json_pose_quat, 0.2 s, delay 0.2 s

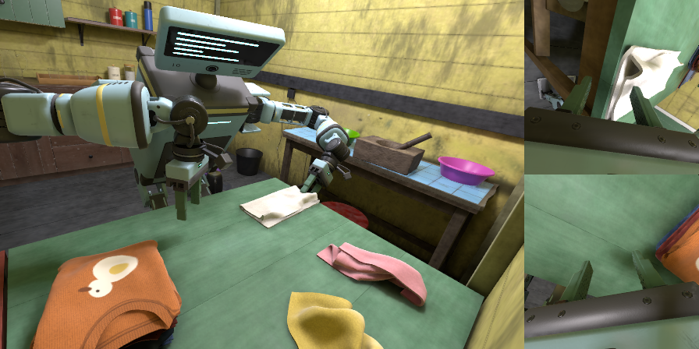R 470 -213 881, 1 0 -100, 64 -77 0, 61. L 460 246 784, 4 -71 -71, 4 -71 71, 59. Base. Camera 934 -439 1203, -66 63 -41, 65 75 12
{"right": {"position": [0.470, -0.213, 0.881], "rotation": [0.001, 0.941, 0.339, 0.003], "gripper": 0.061}, "left": {"position": [0.460, 0.246, 0.784], "rotation": [0.383, 0.923, 0.025, 0.013], "gripper": 0.059}, "base": [0.000, 0.000, 0.000]}

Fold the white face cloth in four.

{"left": {"position": [0.460, 0.246, 0.775]}}
